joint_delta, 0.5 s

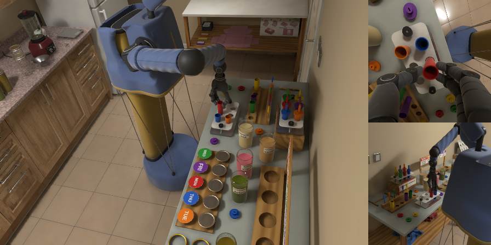R joints 113 23 -115 135 -64 6 30, 503 -44 156, -2 -1 -100, -98 21 2, 27, tips 0 -26 175, 15 24 177, -15 24 178. Torso joints 697. Base. Camera 1188 -1379 1397, -44 59 -68, 86 50 -11

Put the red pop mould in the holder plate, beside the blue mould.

R491498495498501488499485t500512496i500491497m500489497
